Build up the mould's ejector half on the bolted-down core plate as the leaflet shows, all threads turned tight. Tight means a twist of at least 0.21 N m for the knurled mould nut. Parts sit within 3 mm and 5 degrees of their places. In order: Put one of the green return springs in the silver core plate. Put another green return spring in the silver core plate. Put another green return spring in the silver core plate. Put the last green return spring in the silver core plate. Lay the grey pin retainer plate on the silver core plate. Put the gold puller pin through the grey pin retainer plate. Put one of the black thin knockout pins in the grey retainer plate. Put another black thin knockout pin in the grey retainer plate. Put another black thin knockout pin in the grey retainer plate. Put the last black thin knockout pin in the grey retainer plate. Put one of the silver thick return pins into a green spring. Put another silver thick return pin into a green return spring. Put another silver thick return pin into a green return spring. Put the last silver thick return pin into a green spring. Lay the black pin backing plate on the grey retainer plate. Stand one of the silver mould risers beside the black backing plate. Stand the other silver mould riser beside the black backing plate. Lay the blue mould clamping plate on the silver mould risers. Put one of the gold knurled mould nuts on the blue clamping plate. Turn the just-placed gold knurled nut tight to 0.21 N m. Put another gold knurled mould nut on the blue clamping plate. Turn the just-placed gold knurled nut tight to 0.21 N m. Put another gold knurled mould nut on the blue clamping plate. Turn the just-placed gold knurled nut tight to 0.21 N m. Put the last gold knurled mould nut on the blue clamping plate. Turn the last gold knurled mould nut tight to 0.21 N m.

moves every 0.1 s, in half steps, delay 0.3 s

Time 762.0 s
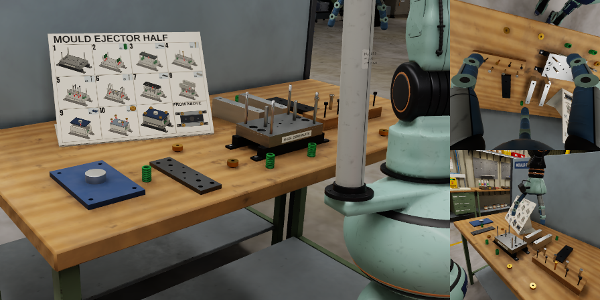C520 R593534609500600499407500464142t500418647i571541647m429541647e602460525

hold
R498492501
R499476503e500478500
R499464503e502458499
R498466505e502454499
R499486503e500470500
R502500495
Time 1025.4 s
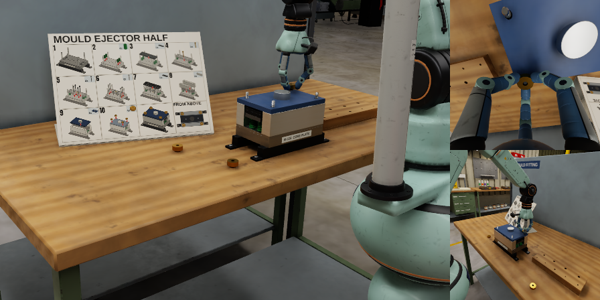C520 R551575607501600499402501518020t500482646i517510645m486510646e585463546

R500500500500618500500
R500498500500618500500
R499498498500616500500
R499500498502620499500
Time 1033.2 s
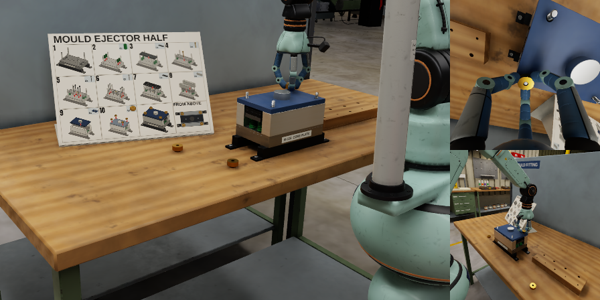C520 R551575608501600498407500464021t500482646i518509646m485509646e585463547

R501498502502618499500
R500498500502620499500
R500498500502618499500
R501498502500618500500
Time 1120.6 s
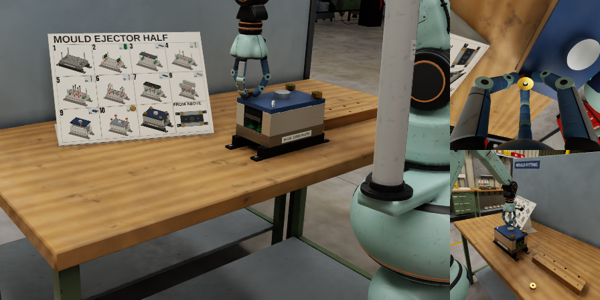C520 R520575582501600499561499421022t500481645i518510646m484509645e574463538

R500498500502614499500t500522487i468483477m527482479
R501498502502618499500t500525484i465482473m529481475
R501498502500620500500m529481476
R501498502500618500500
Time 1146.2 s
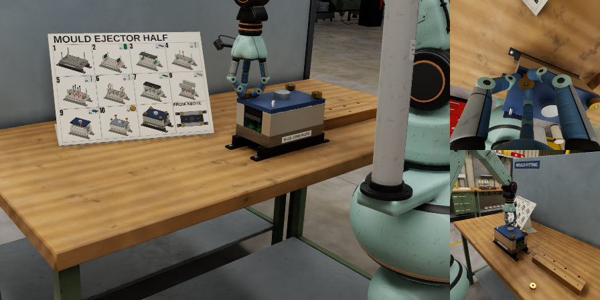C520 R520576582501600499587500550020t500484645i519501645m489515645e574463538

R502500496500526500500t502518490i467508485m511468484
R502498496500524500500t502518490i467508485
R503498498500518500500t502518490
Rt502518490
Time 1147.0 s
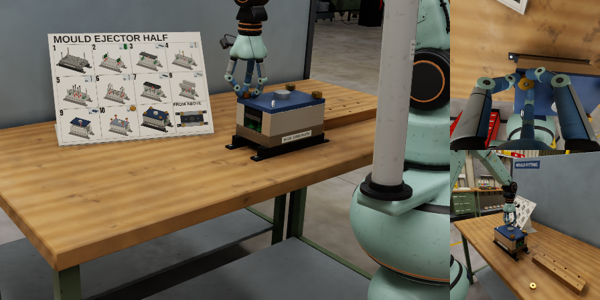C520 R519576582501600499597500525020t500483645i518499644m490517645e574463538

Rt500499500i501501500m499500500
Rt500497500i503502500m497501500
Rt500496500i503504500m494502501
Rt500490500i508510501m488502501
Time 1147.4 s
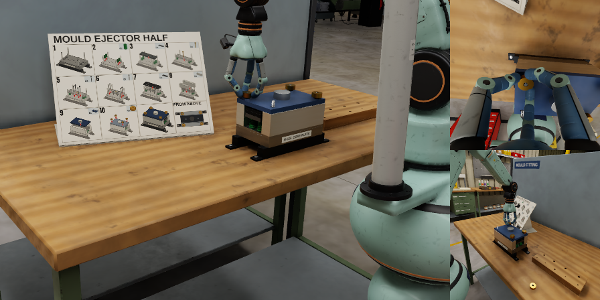C520 R520576582501600499597500524022t500482646i519498645m490518645e574463538

Rt500490500i506516501m489498501
Rt500494500i505515501m491496500
Ri500509501m495496501
Rt500500501i498503501
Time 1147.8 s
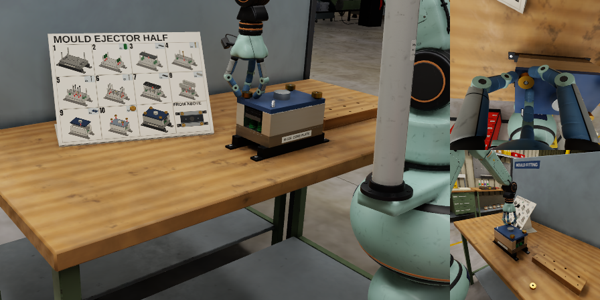C520 R520575581501600499597500524035t500475646i525503645m482519646e575463537

R500496500
R500476500
R503452501500498500500
R518448504500490500500
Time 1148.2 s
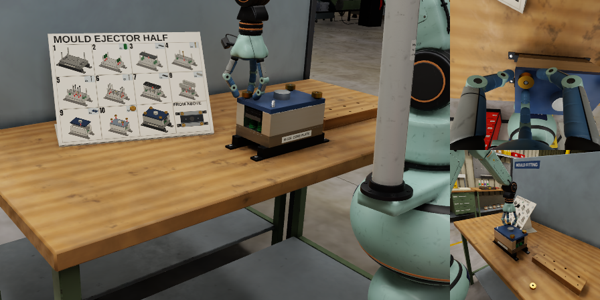C520 R520575581501600499597500524043t500471646i527515647m475515647e575463537

R535456510500482500500
R551470517500478500500
R560484521499478498500
R567494522499476498500
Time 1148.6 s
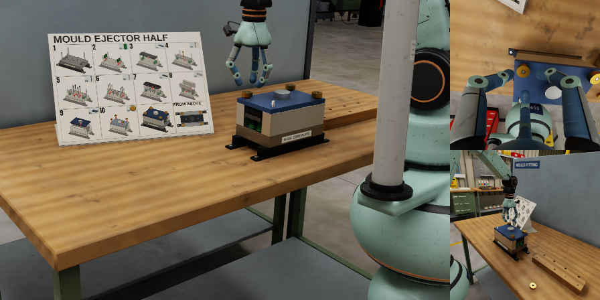C520 R523566582500600499596500529042t500471647i526515647m475515647e579460535

R572498521502474499500
R586500527502470499500
R606502532499464498500
R614500534499462498500
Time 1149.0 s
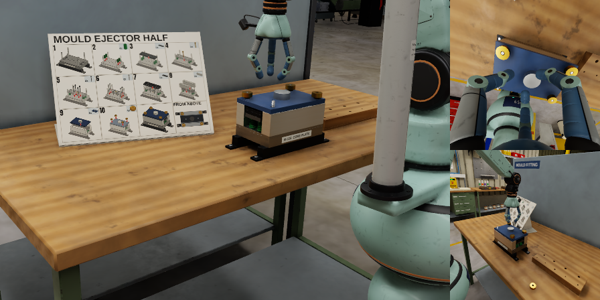C520 R536563586500600499589500545042t500471647i526515647m475515647e586457532

R614500534502460499500
R609502535502460499500
R612502535501462497500
R612502535501462497500
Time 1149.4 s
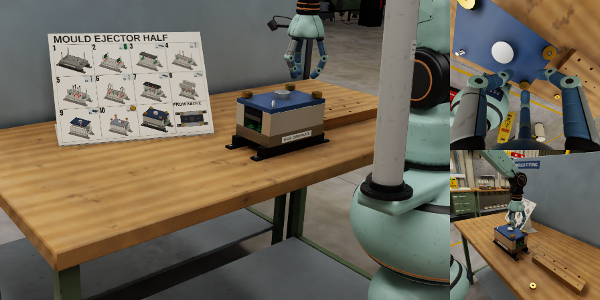C520 R556563592500600499576501565042t500471647i526515647m475515647e594455530

R611506534501462497500
R611514534500460496500
R608522533500460496500
R606534532499462498500
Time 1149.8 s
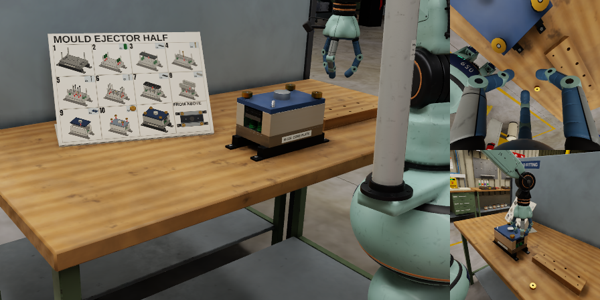C520 R583564601499600499550501586042t500471647i526515647m475515647e599454530

R598548532499462498500
R587566529501462497500
R574584525501460497500
R554600518501460497500
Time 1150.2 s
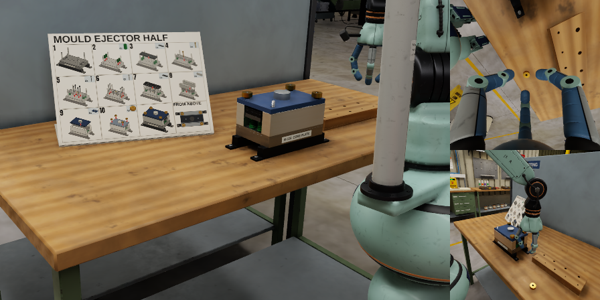C520 R606569608500600498523502597042t500471647i526515647m475515647e604456537

R535604513502464499500
R517590506502472499500
R506568503502480499500
R500538500
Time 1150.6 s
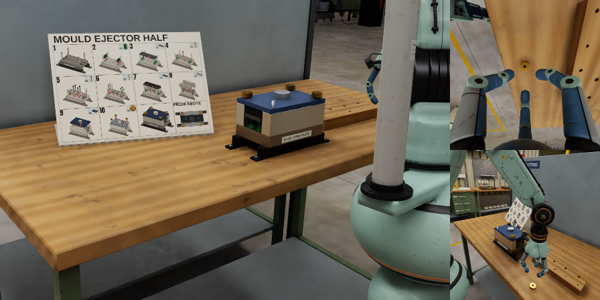C520 R620588613500600498493502600042t500471647i526515647m475515647e609463552

hold
hold
R500500500
hold
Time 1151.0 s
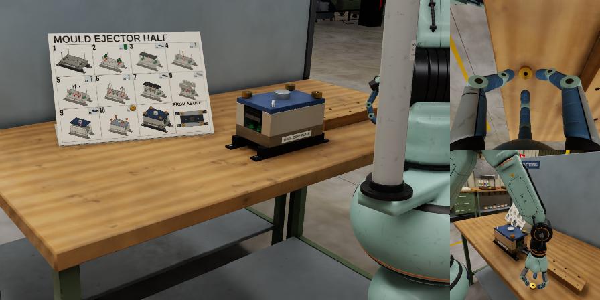C520 R622600613500600499482501598042t500471647i526515647m475515647e612469562

hold
R497514499
R496530500
R496536500
R500534500
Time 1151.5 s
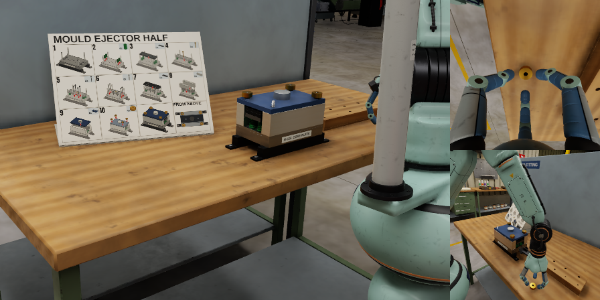C520 R622601613501600500482501598042t500471647i526515647m475515647e612469562

R502520499
R500506500
hold
hold
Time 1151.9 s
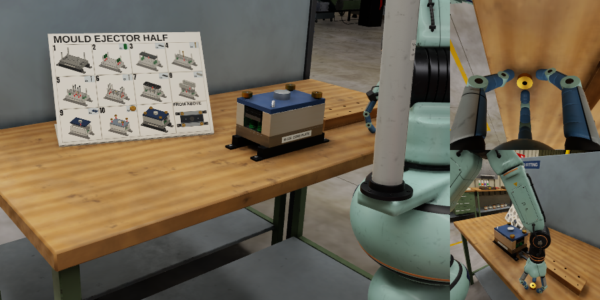C520 R622608613501600499482501598042t500471647i526515647m475515647e612472567

Rt500507500i495497500m506496500
Rt500505499i496498499m504497498
Rt500514495i484491493m517490492
Rt500524489i471483483m529483482
Rt500529483i466480474m534480474
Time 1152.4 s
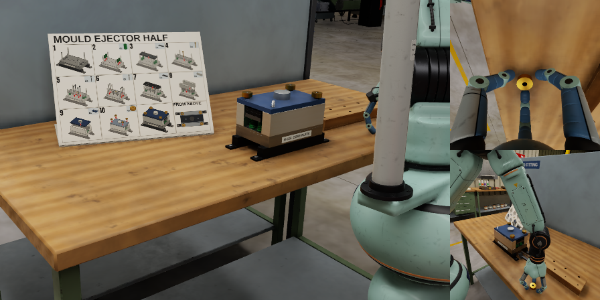C520 R621608613501600499482501598037t500474647i524513647m477513647e612473567

Rt500526485i469483478m531482477
R500496500499498498500
R500474500499492498500i470485479
R499446498500482500500i470485478
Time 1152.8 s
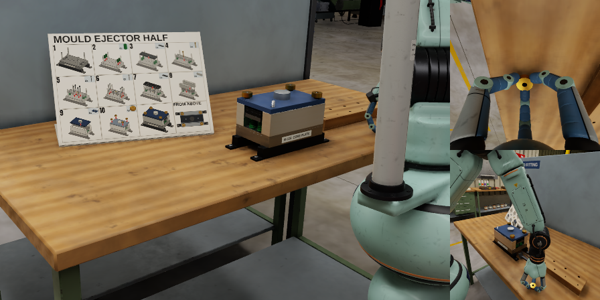C520 R621608613501600499482501598020t500481644i516507643m485509643e612473567

R494416494498454501500
R486398492498426501500
R473390485498410501500
R459398477498410501500
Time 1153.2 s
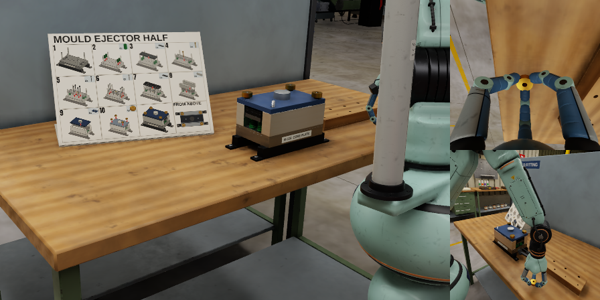C520 R621600613501600499471501596020t500482644i516508643m485509644e611470563

R443408468498408501500
R431422459497410499500
R418436452497408499500
R410452447497410502500
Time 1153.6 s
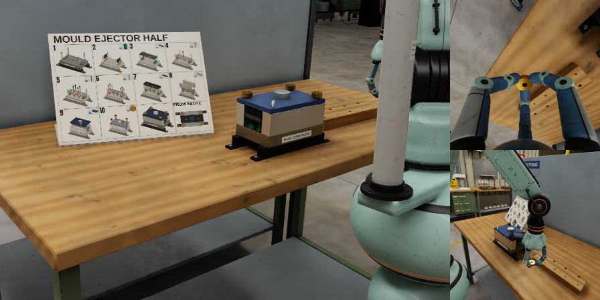C520 R614577609501600500418501558020t500482644i516508643m484509644e607459546

R404466444497408502500t500524485i470486478m531481476
R400478442498408501500
R398486441498408501500
R398494441497408502500
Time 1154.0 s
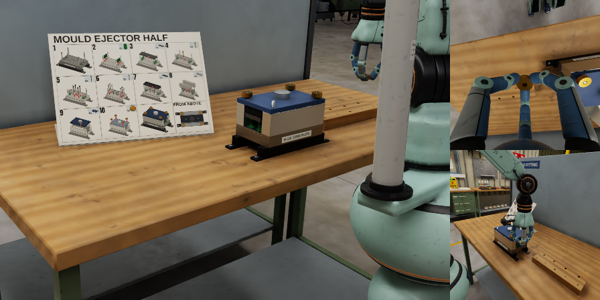C520 R597564598501600499400501493020t500482644i516508643m484509644e603454529

R398500441497408502500
R399502440498410504500
R397502439498410504500
R400502442498412504500
